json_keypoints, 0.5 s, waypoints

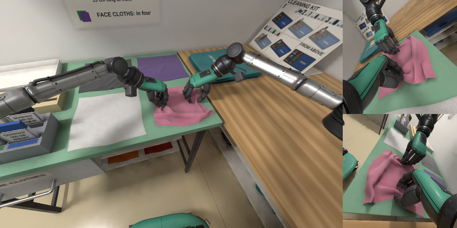R 567 -200 816, -4 5 -100, 13 99 4, 26, tips 15 28 124, 21 67 125, 4 70 125, -13 66 122, -28 68 109. L 560 -49 815, -2 -11 -99, -22 97 -10, 0, tips 17 -48 120, 21 -59 126, 4 -52 124, -12 -50 122, -28 -52 110. Base. Head -10 38. Camera 174 -15 1217, 63 -14 -76, -17 -98 4
{"right": {"points": [571.8, -205.7, 935.6, 564.1, -222.7, 814.9, 570.1, -177.1, 816.8], "thumb": [15.0, 27.7, 123.7], "index": [21.0, 67.2, 125.0], "middle": [3.8, 70.2, 124.9], "ring": [-12.5, 66.4, 121.6], "little": [-27.8, 68.3, 109.3]}, "left": {"points": [562.6, -35.9, 933.9, 558.0, -38.9, 813.6, 562.3, -58.3, 815.6], "thumb": [16.8, -48.1, 120.5], "index": [21.1, -58.5, 125.8], "middle": [3.6, -52.1, 124.0], "ring": [-12.5, -50.5, 122.0], "little": [-27.8, -52.0, 109.5]}, "base": [0.0, 0.0, 0.000], "head": [-0.174, 0.665]}

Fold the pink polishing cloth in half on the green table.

{"right": {"points": [571.7, -207.6, 935.3, 564.6, -220.3, 814.6, 569.7, -181.1, 816.6], "thumb": [15.5, 30.0, 123.4], "index": [20.9, 64.9, 124.8], "middle": [3.8, 68.2, 124.9], "ring": [-12.5, 64.1, 121.6], "little": [-27.8, 66.1, 109.4]}, "left": {"points": [562.6, -35.9, 933.6, 558.1, -38.9, 813.3, 562.4, -58.3, 815.3], "thumb": [18.6, -66.9, 110.5], "index": [19.8, -39.4, 117.8], "middle": [4.6, -48.1, 121.2], "ring": [-12.4, -51.1, 121.9], "little": [-27.8, -52.5, 109.5]}, "head": [-0.176, 0.665]}
